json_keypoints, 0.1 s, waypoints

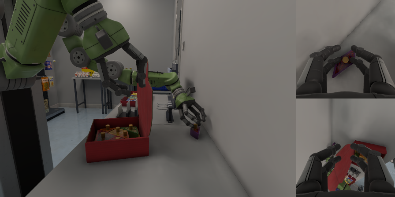R 541 -210 1029, 37 38 -85, -80 -33 -50, 24, tips 18 -20 146, 18 20 147, -18 20 147, -18 -20 146. L 739 121 821, 52 -55 -65, -73 -68 0, 25, tips 18 20 146, 18 -20 146, -18 -20 146, -18 20 146. Base. Camera 654 -579 1083, -19 96 -23, 98 20 1
{"right": {"points": [495.9, -254.9, 1130.8, 558.3, -202.6, 1039.9, 523.2, -217.1, 1018.1], "thumb": [18.4, -19.8, 146.3], "index": [18.4, 20.0, 146.7], "middle": [-18.4, 20.5, 146.5], "ring": [-18.4, -20.3, 146.5]}, "left": {"points": [677.5, 187.8, 899.3, 723.0, 105.9, 820.9, 755.8, 136.5, 820.9], "thumb": [18.4, 20.4, 146.2], "index": [18.4, -20.4, 146.4], "middle": [-18.4, -20.2, 146.4], "ring": [-18.4, 20.2, 146.3]}, "base": [0.0, 0.0, 0.000]}

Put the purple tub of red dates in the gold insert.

{"right": {"points": [495.9, -255.2, 1130.7, 558.3, -202.9, 1039.8, 523.2, -217.4, 1017.9], "index": [18.4, 19.9, 145.9], "middle": [-18.4, 20.6, 147.1], "ring": [-18.4, -20.4, 146.4]}, "left": {"points": [677.2, 188.0, 899.9, 723.4, 106.9, 821.6, 754.7, 135.7, 821.9], "thumb": [18.4, 18.4, 146.2], "index": [18.4, -18.4, 146.4], "middle": [-18.4, -18.2, 146.4], "ring": [-18.4, 18.2, 146.3]}, "base": [-0.3, 0.4, 0.000]}
